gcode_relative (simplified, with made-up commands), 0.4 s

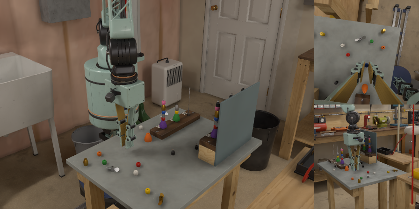R 564 -390 55, 0 0 -100, -100 0 0, 15. Camera 1332 -1042 682, -62 66 -43, 73 69 1

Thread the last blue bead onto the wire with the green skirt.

G91 G1 X-0.8 Y59.5 Z61.0 A0.0 B0.0 C0.0 S10.4
